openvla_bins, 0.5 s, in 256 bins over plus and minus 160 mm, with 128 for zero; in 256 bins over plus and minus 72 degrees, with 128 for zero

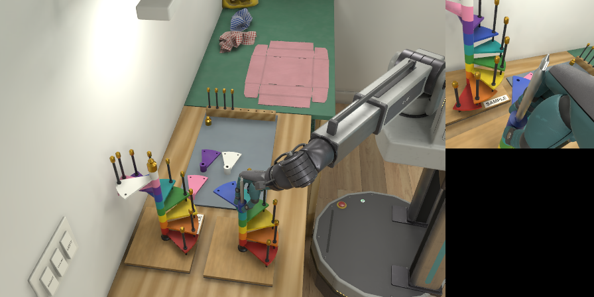R 51 148 1220, -31 81 49, -49 -58 65, 15, tips 16 29 122, 23 58 122, 6 60 122, -8 29 64, -17 31 56. Base. Camera 1966, -4 -74 -67

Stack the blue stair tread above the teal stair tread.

128 130 129 128 128 128 1 128 125 130 129 130 129 128 130 129 128 128 128 128 128 128 128 128 128
